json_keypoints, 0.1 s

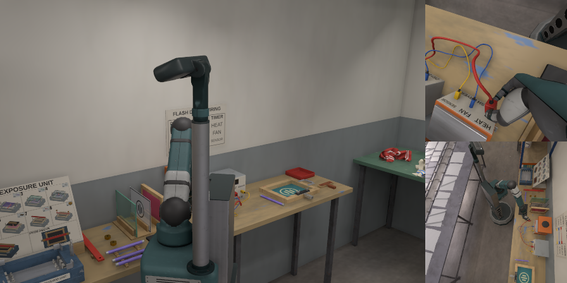R 108 -583 110, 29 -89 -35, -30 26 -92, 8, tips 15 30 124, 16 62 125, 6 44 63. Base. Camera -243 1248 936, 13 -96 -26, -99 -14 1
{"arm": {"points": [73.6, -476.2, 151.9, 112.2, -587.0, 123.2, 103.8, -579.8, 97.6], "thumb": [15.2, 30.2, 124.0], "index": [15.8, 62.2, 125.0], "middle": [6.4, 44.0, 63.1]}, "base": [0.0, 0.0, 0.000]}

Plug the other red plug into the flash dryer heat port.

{"arm": {"points": [91.5, -486.4, 106.3, 123.8, -602.1, 98.3, 119.9, -600.1, 78.8], "thumb": [15.9, 41.6, 120.4], "index": [17.2, 50.9, 121.2], "middle": [6.3, 44.0, 63.0]}, "base": [0.1, 0.0, 0.000]}
